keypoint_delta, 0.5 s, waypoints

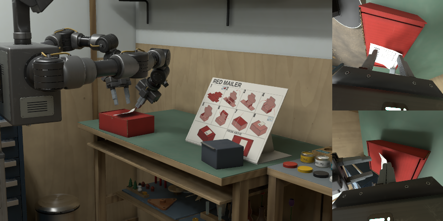R -124 405 2243, -48 76 45, 69 64 -35, 0. L -204 397 2282, 20 95 -25, 78 0 63, 56. Base. Camera 530, 0 19 98, 100 0 0

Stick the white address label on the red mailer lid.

R520524522474492482478499477 L504482494489506514491505512 B500500500
